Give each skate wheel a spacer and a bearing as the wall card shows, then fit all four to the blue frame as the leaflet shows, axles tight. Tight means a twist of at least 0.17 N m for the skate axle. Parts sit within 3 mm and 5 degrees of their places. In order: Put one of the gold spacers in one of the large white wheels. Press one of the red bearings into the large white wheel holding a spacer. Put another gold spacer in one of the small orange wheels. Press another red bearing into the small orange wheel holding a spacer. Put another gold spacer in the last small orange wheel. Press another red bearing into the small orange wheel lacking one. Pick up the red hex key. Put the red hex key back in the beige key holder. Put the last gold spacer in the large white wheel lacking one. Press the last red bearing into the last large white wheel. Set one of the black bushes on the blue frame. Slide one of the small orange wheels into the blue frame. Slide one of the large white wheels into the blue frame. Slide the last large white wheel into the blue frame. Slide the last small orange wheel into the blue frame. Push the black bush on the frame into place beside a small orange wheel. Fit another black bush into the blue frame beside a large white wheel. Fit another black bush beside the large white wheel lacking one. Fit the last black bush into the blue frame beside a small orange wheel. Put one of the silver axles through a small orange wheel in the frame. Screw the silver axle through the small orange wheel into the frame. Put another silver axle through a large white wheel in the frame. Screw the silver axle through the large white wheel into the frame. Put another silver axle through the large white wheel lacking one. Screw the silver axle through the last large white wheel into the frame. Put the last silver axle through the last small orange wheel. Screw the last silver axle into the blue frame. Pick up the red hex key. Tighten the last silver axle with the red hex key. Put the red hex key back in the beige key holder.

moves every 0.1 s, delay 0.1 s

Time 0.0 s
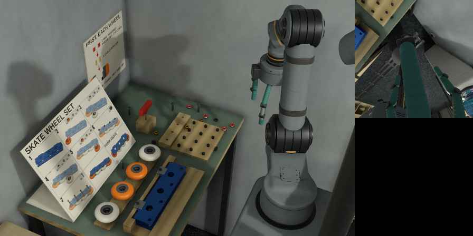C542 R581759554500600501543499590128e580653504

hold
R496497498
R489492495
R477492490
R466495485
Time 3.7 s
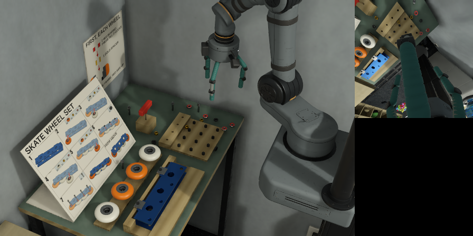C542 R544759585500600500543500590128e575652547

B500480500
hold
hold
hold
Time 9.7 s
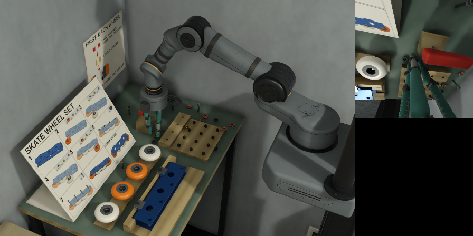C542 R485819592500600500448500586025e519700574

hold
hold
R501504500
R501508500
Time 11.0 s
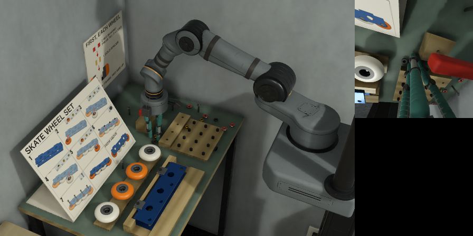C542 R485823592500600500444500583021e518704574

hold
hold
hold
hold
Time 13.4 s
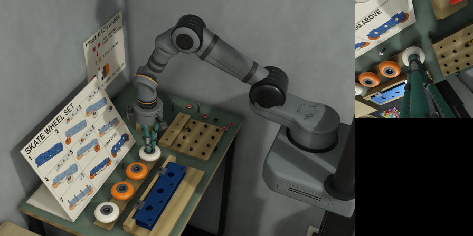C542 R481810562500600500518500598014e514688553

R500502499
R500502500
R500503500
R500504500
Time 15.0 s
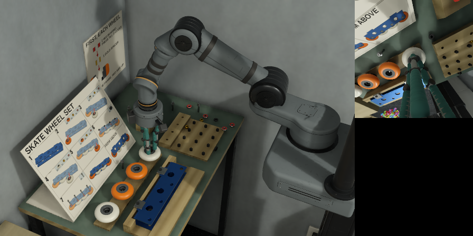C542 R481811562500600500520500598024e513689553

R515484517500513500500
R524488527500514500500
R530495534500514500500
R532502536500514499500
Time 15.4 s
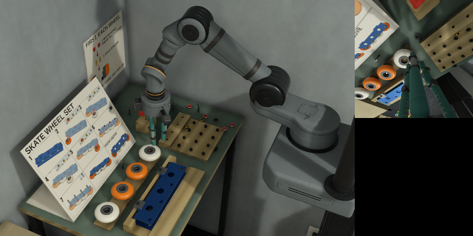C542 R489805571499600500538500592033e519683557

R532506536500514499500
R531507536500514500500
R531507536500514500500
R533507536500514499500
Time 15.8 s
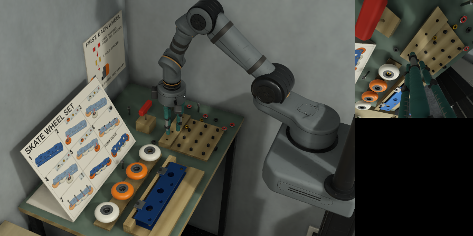C542 R503808587499600500557500582033e526682570

R532507536500514499500
R532507536500514500500
R531507536501514500500
R532507536501514500500
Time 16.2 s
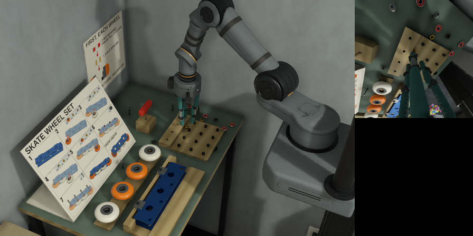C542 R517811603500600500573500568033e535684583

R531507536500514500500
R531508535500514500500
R527510531500514500500
R522512525501513500500
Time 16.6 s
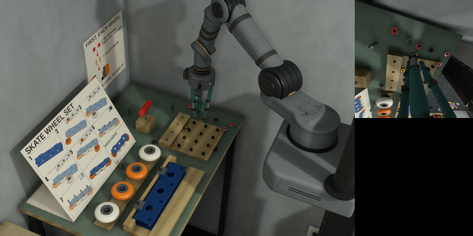C542 R530815618500600499586500551033e545688595

R513513515501510499500
R505513506501506500500
R501509501
hold
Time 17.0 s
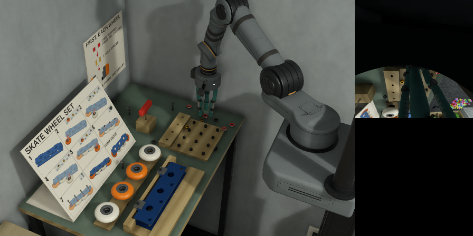C542 R535820623500600500592500539033e549693601

hold
hold
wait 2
R499500500
hold
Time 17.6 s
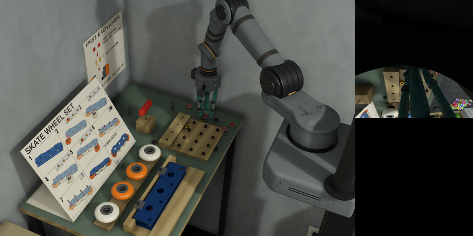C542 R535820624500600500592500539033e549693602

hold
hold
R499504500500502500500
R499508500
R499508500500502500500
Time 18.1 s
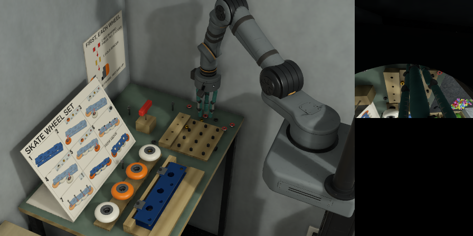C542 R535821624500600500593500538033e549694602

R500507500500503500500
R500504500
R500502500500502500500
hold
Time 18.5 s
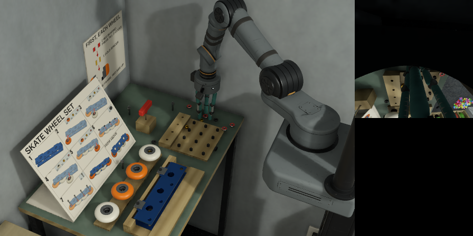C542 R535824624500600500594500535033e548697602

hold
R500500500500500500467
hold
hold
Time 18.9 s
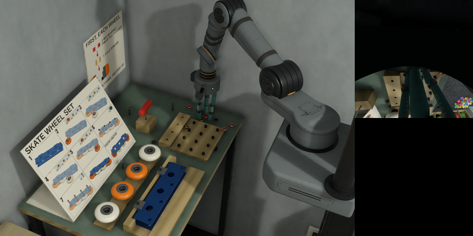C542 R535824624500600500594500534029e548697602

hold
hold
hold
hold
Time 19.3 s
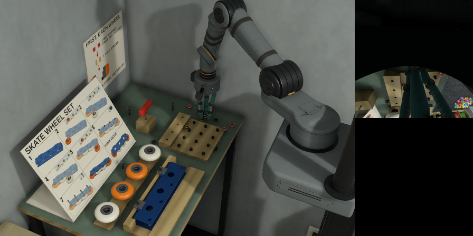C542 R535824624500600500594500534020e548697602

hold
R500499500
R499491498500499500500
R496483495500498500500
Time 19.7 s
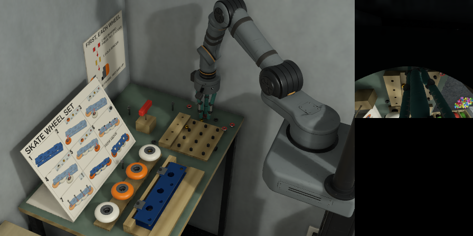C542 R535824623500600500594500534020e548697602

R487478485500497500500
R478478475500496499500
R472482468500496499500
R470488465500497499500
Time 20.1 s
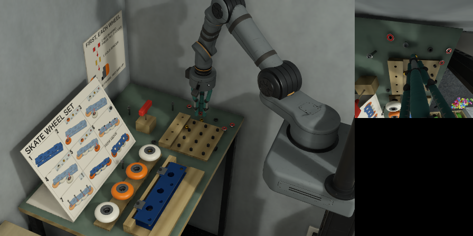C542 R528814616500600501592500539020e545689596

R469492464499497500500
R469493464499496500500
R468494464500496500500
R468494463500496500500
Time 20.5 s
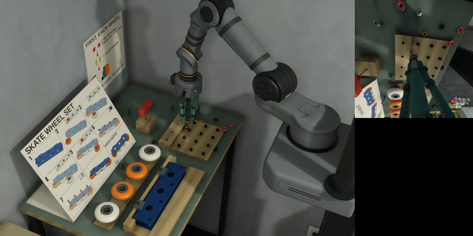C542 R514811600500600501590500544020e535684584

R468494463499496500500
R469494464499497500500
R469494464500497500500
R468494464500496500500
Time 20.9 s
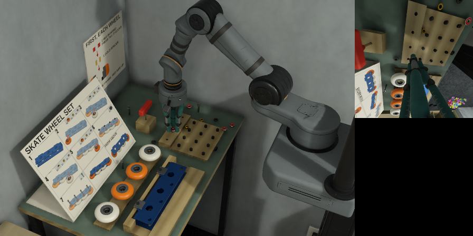C542 R501808584500600500588499548020e526683570

R468495463500496501500
R469497465500496501500
R472500469500496500500
R476504474499496500500
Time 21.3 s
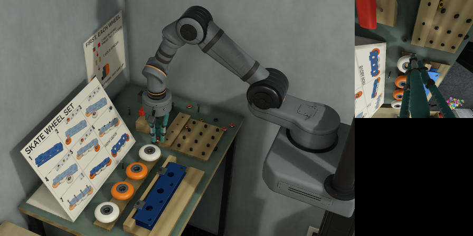C542 R487806569500600501584500553020e518683557

R484509483499497501500
R492511491500498501500
R497507497500498501500
hold
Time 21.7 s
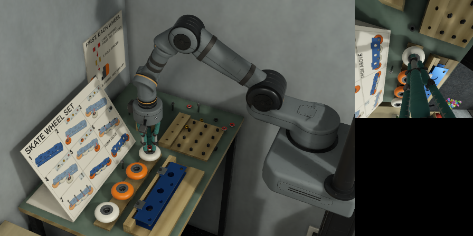C542 R481810562500600500582500557020e513687551

hold
hold
R501502501
R501503501
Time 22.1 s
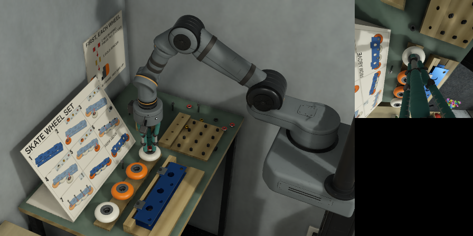C542 R481810562500600500582500558020e512687551

R500503501
R500503500
R500504500
R500504500
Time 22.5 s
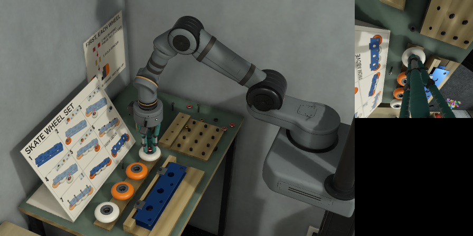C542 R481811562500600500582500558020e512688552

hold
hold
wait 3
R501501500
hold
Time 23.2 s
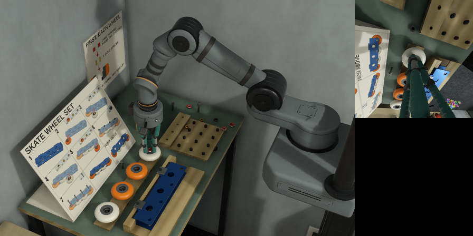C542 R481812562500600500582500558020e512689552

hold
R501501500500500499510
R501501500500500499507
hold
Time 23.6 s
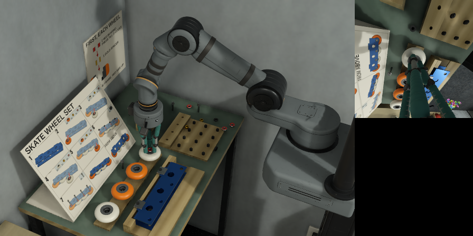C542 R481812562500600500582500558020e512689552

R500501500500500500500
R500500500
R499497500
R499496500
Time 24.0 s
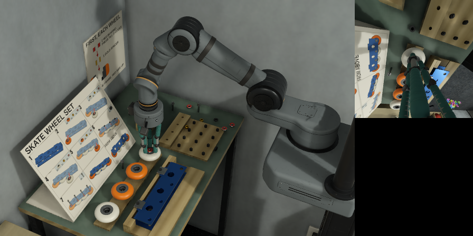C542 R482812562500600500582500557027e512689552

hold
hold
R500500500500500500484
hold
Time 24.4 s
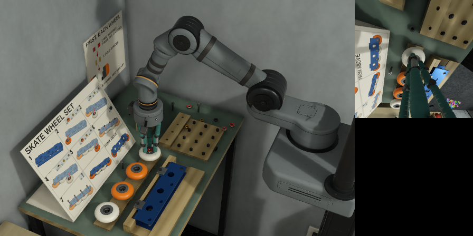C542 R481811562500600500582500558027e512688552

hold
hold
hold
hold
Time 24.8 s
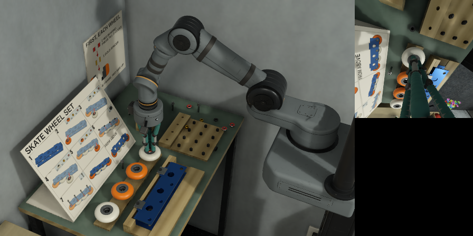C542 R481811562500600500582500557011e512688552

hold
R500502500
R500505500
R500508500
R500509500
R500510500
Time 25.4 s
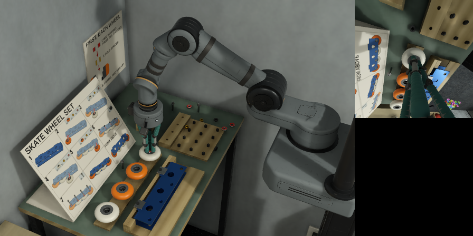C542 R481812562500600500582500557011e511689552

R500513500
R500514500
R500515500
hold
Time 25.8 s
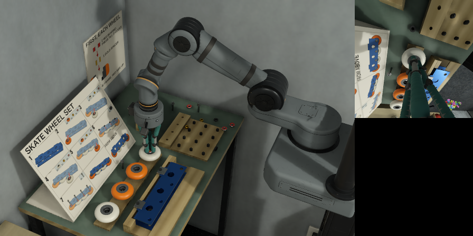C542 R481813562499600500582501557011e511690552

hold
R500509500
R500504500
R500501500
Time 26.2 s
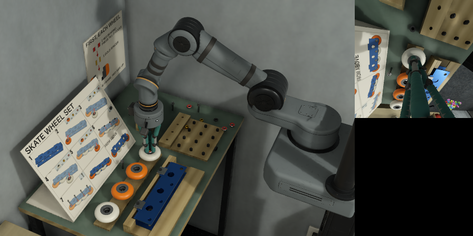C542 R481813562499600500582500557011e511690552

R501497501500499500514
R504493504500493500500
R508491509500487500500
R514493516500483500500
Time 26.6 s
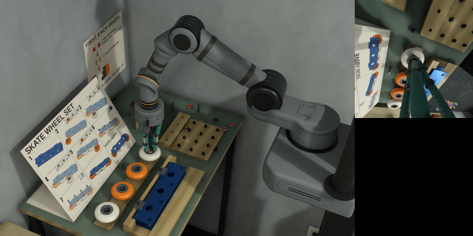C542 R483811563500600500578500563023e513688552

R520498523500481500500
R524501527500481500500
R526502529500481500500
R527503530500481499500
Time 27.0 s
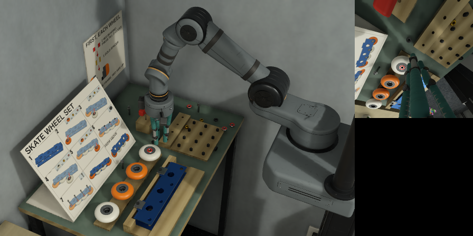C542 R491810573499600500557500582025e518685560

R527504530500481499500
R526504530500481500500
R526503530500481500500
R527503530500481500500
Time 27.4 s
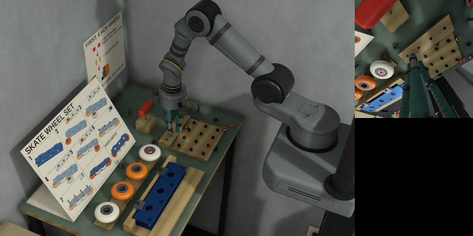C542 R503811587499600500531500595025e525685571

R527503530500481500500
R527504530500482499500
R527504530500481499500
R526503530500481500500
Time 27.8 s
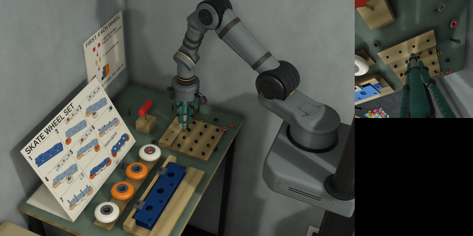C542 R515813600500600500503500600025e533686582

R526503530500481500500
R525505529500481500500
R524506527500481500500
R520508523501481500500
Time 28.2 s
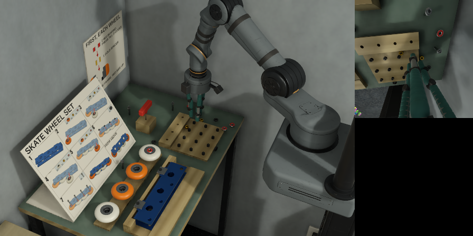C542 R526815613500600500475500597025e543688592

R516510517501481500500
R509511511500481500500
R504510506500483500500
R501506502501489500500
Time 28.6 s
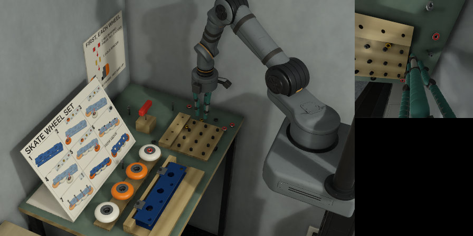C542 R532819619500600500449500586025e548692599

R501502500
hold
hold
R500504500
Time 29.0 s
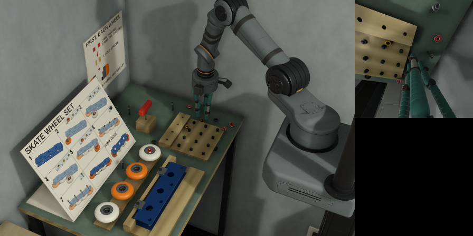C542 R532820619500600500443499582025e548693600

R499508500499500500500
R499509500
R500506501
R500504500
